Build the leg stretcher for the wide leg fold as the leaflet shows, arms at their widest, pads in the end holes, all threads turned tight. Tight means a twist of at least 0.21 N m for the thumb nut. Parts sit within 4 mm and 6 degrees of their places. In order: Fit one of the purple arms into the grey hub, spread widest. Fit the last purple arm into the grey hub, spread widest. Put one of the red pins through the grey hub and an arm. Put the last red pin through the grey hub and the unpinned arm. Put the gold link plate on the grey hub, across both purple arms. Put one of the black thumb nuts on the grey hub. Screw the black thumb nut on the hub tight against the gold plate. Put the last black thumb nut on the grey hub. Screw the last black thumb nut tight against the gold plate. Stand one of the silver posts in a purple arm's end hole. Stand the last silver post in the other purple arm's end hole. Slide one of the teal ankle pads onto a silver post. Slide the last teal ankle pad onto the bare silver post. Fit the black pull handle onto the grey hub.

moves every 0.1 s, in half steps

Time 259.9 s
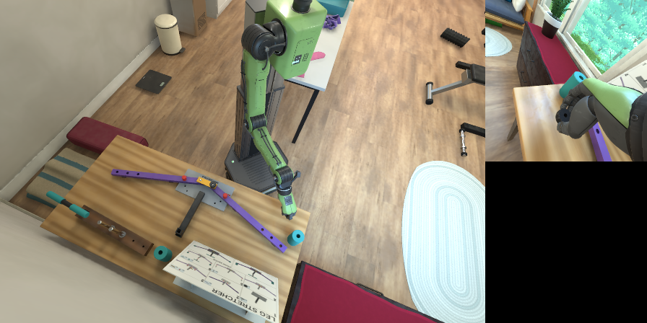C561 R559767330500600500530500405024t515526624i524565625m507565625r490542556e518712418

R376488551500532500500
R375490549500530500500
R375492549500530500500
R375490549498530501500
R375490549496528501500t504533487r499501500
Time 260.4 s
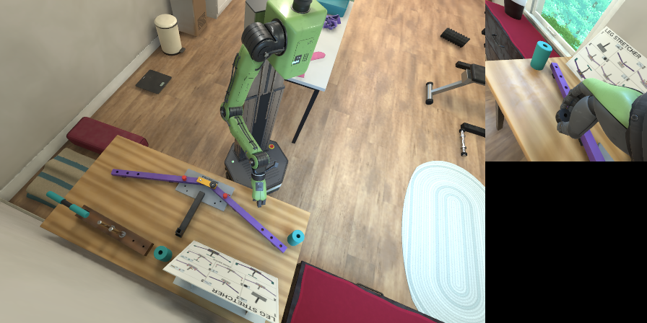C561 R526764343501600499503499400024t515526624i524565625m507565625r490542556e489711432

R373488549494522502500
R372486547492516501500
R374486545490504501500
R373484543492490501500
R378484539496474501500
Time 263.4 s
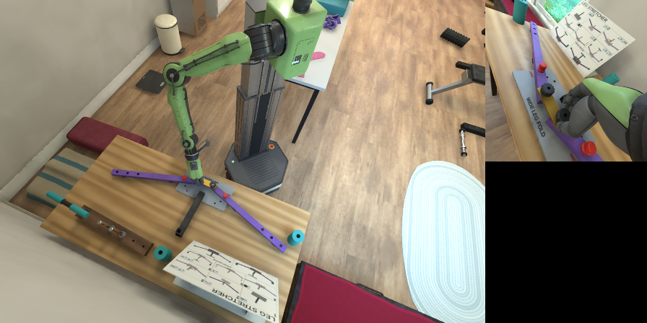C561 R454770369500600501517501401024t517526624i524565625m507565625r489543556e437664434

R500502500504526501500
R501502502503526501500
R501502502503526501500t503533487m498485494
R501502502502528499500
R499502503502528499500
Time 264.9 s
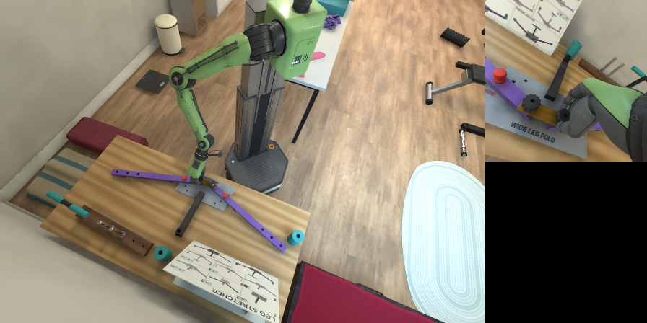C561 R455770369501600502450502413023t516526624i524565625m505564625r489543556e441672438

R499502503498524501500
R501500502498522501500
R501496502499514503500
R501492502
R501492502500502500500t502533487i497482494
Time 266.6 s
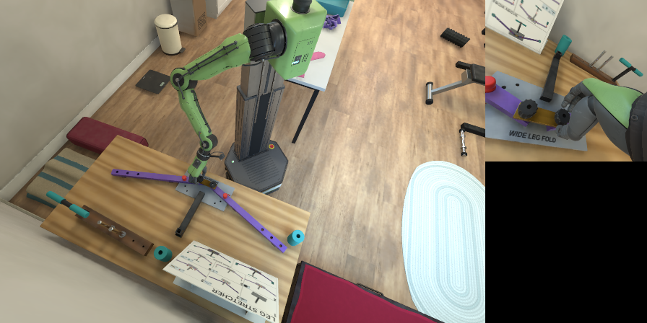C561 R454769369500600500437500422037t516520624i524573625m505572625r489542560e442674439

R501506502i499499500r500499505
R491506510r500499504
R476502517502500499500
R467500509500500500500
R474500492498500501500
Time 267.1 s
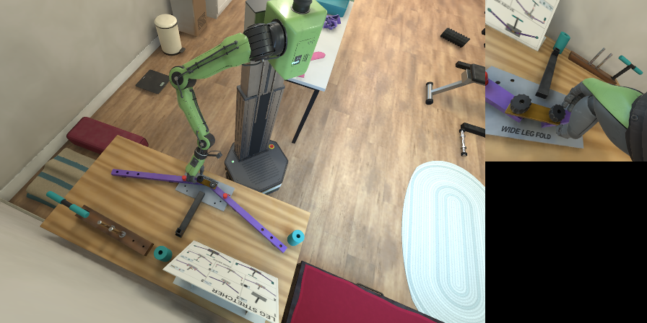C561 R451770371500600501437501422037t515521625i523573625m506573625r490540566e441671439

R515500463496500501500
R559500448497500503500
R573498473500500500500
R553498514503500497500t509507500
R493500553506500498500t503503499
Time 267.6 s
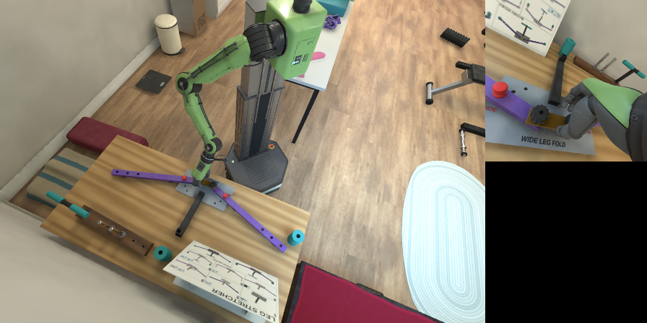C561 R460770366500600501437501422037t515520625i523573625m506573625r490540566e446679440

R443500562506500498500
R428502531500502500500t499500500m499493499
R449502488496502501500i499494499
R510500448492500503500
R558500440i500499500m501500500
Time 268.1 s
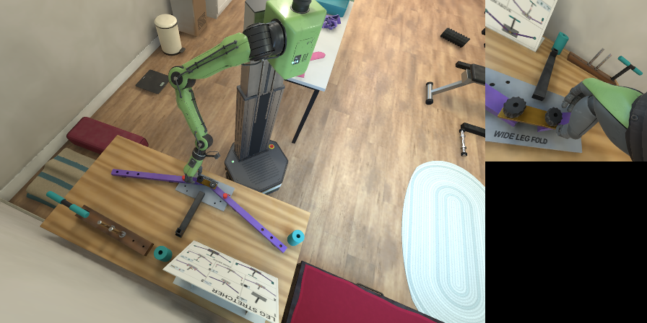C561 R449770370500600500437500422036t515521624i523572625m506572625r490540566e442673438

R571500474500500500500m500501500
R549498515506500498500t508507500
R491500554t503503500
R443500562504500499500t501501500
R428502531m499493499
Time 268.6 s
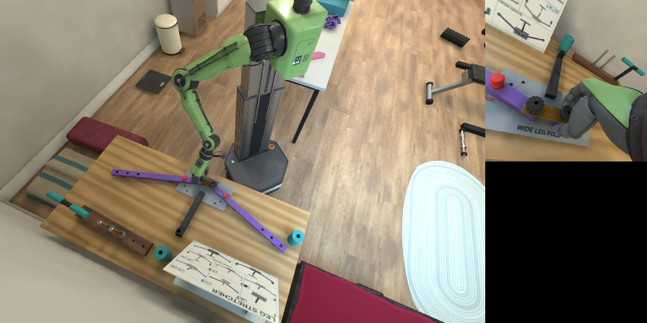C561 R455770371501600502438502422041t516522624i525577626m507577626r490540566e442673440

R449502488496502501500m500494499
R510500448492500503500m500499500
R558500440
R571498474500500500500
R551498512503500497500t508507500
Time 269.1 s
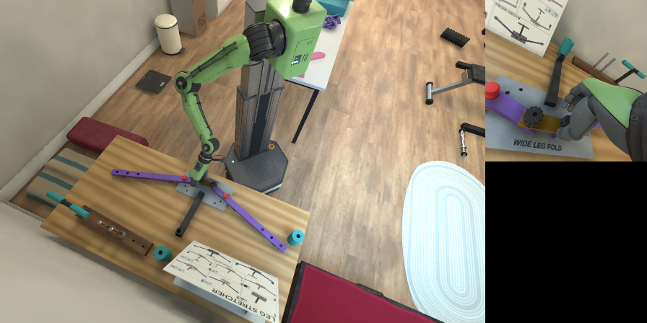C561 R456770365500600499437499422040t511517625i524572625m506572625r490540566e445679439

R490502552506500498500t502503500
R443502562506500498500t500501500
R429502533503502501500t499500500m499494499
R450502489496502501500m499494499
R508500449492500503500m500499500
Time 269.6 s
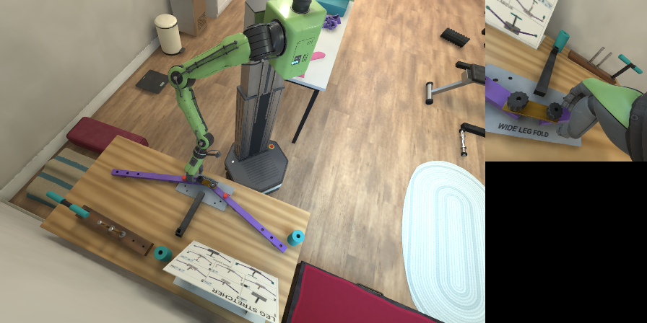C561 R449770371501600501437501422035t515522625i524572625m506572625r490540566e440671439

R557500438
R571498472500500500500
R551498514503500497500t509507500
R491500554506500498500t503503500
R443500562506500498500
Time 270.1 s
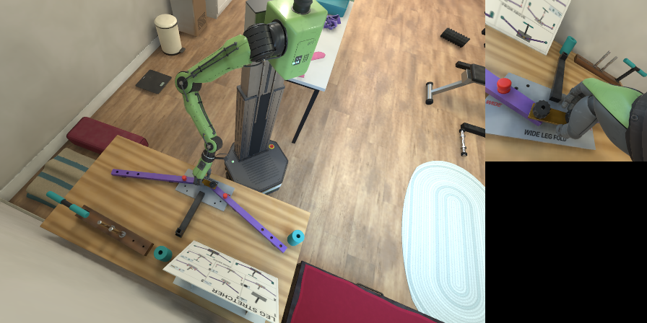C561 R459770369501600501438502422039t516522624i524572625m507578627r490540566e444677440

R428502531503502501500
R451502487497502503500t499499500m499494499
R510500448492500503500m500499500
R558500440
R571498474500500500500
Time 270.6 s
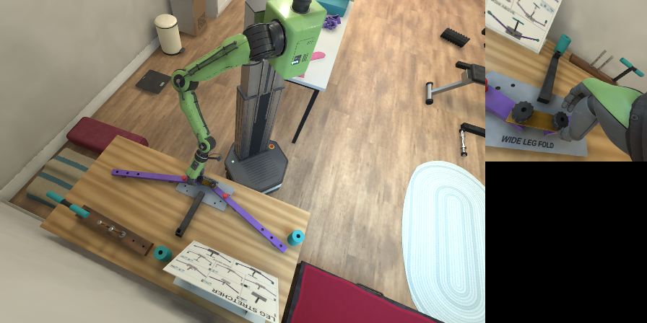C561 R454771366500600499437499422042t508515624i524572625m506572626r490540566e444677439

R549498515506500498500t508507500
R491502554t503503500
R441500562503500497500t501501500
R428502531500502500500
R449502488497502503500m499493498
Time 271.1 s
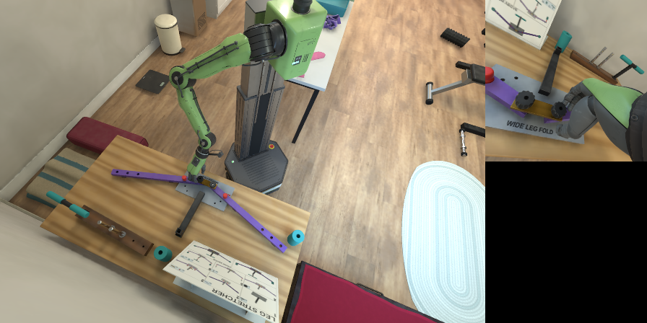C561 R453770373501600502438503422039t516521625i525577626m507575626r490540566e440671440

R510500448495500504500m500499499
R558500440497500503500
R571500474499500498500t502501500
R549498515503500497500t507507500
R489500554506500498500
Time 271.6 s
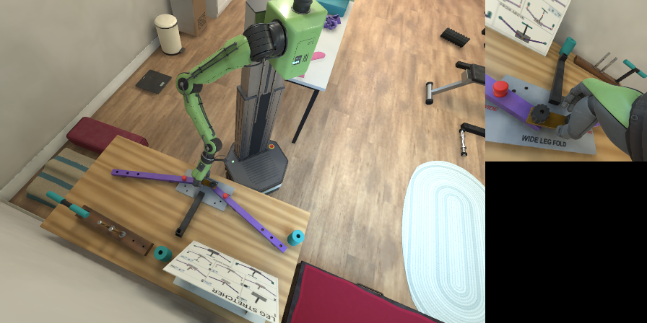C561 R460771366500600501437501422037t515521625i524572625m507572625r490540566e446680440

R443500562504500499500t500501500
R428502531500502500500m498494499
R451502487496502501500m499494499
R508500449495500504500m500499500
R558500440497500503500
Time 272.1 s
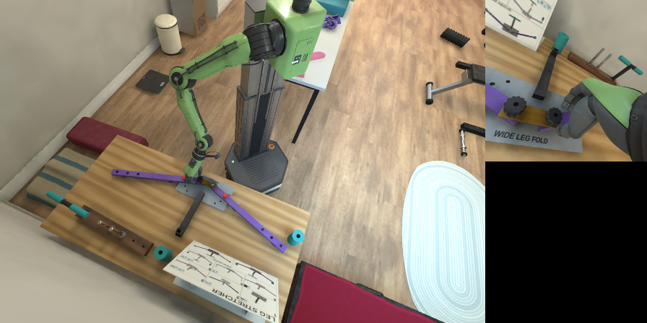C561 R450771369500600500437500422036t513521625i524572625m506572625r490540566e442674439

R571500474500500500500
R551498514503500497500t509507500
R490500552505500496500t503503500
R445500561504500499500t501501500
R448502534t499500500
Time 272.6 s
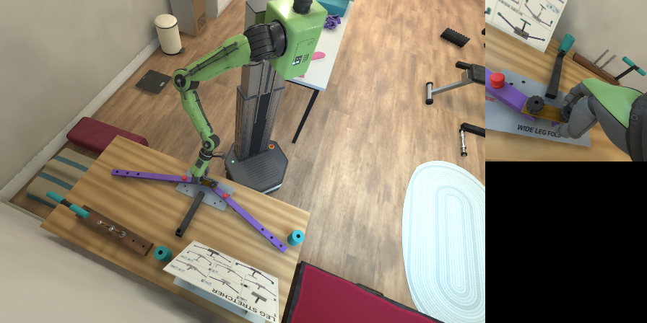C561 R456770371501600502438502422040t516522625i525577626m507577626r490540566e442674440

R481502494498502501500m499494499
R508500474i499495499m500499500
R516500480498500501500
R511500490i501500500
Ri500501500
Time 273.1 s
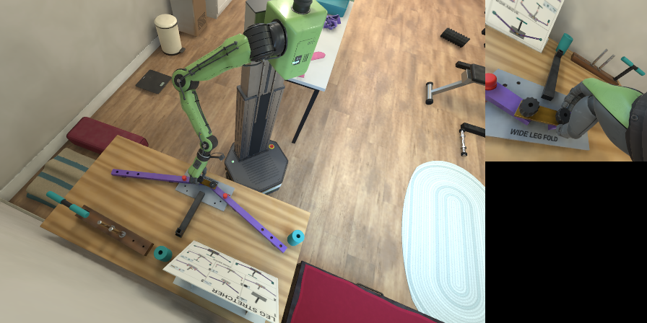C561 R455771369501600501437501422035t515522625i524571625m507572625r490540566e443676440

hold
hold
hold
R489500510
R474500517
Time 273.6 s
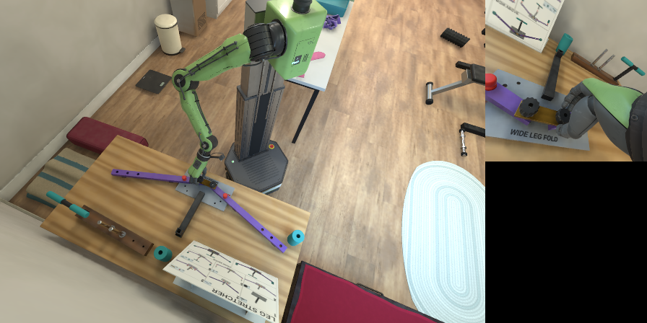C561 R455771369501600501437501422036t515522625i523572625m507572625r490540566e443675440

R465498510
R472500493498500501500
R516500465497500503500
R560500448
R571498474500500500500
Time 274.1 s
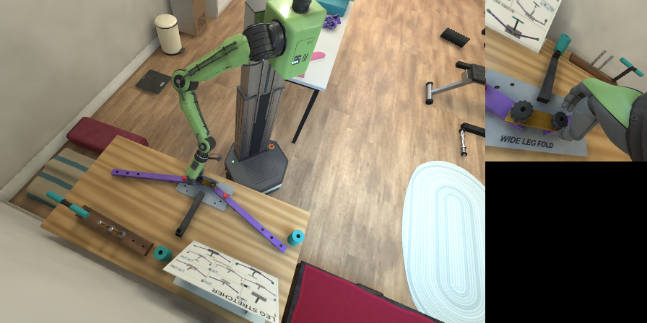C561 R454771366499600500437499422042t507515624i523572625m507572625r490540566e444677439

R553498514503500497500t509507500
R493500553505500496500
R443500562503500497500t501501500
R428502531501502502500m498494499
R451502487497502503500i499494500m499494499
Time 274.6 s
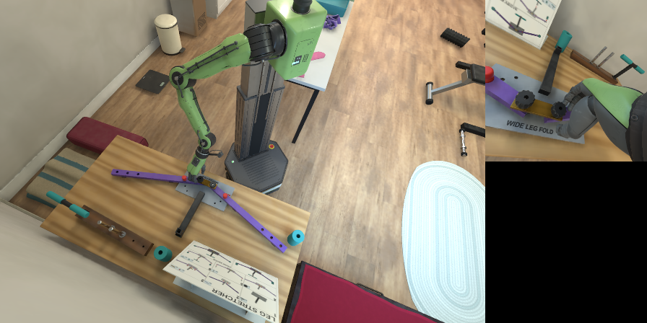C561 R451771373501600502437502422037t516522624i524575625m507573626r490540566e441672440

R510500448494500502500m500499500
R558500440497500503500i500499500
R571500474500500500500
R549498515503500497500t508507500
R491500554505500496500t502502500
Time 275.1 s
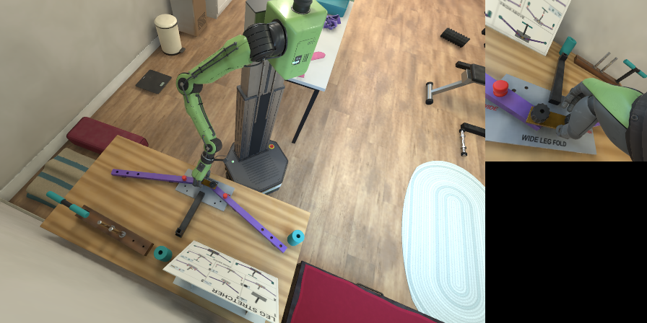C561 R459771366500600500437500422037t514520625i524572625m507572625r490540566e446680440

R443500562504500499500
R428502531501502502500m498493498
R451502487497502503500
R510500448494500502500m500499500
R558500440497500503500
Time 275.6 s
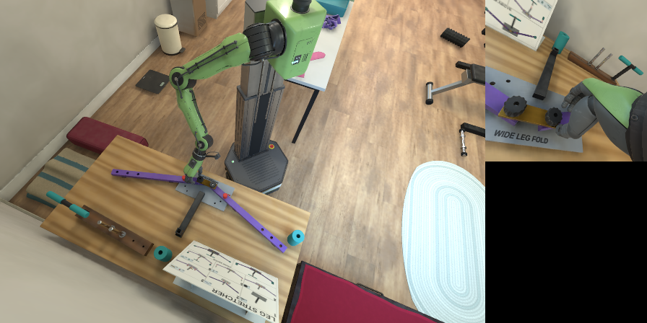C561 R450771369500600500437500422037t513520625i524572625m506572625r490540566e442674439

R569500474500500500500
R549498515503500497500t507507500
R491500554505500496500
R443500562504500499500t500501500
R429502533503502501500
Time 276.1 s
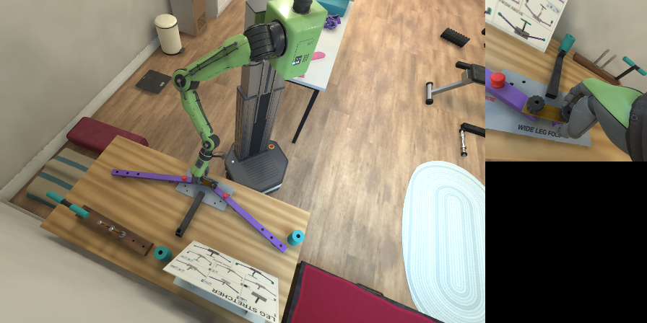C561 R456771371502600502438503421040t516522625i526576626m507578627r490540566e442674440

R446504491497504503500m499493498
R508500449492502503500m499498499
R558500440m499500500
R571498472500500500500m500501500
R554496511503498497500t511506500
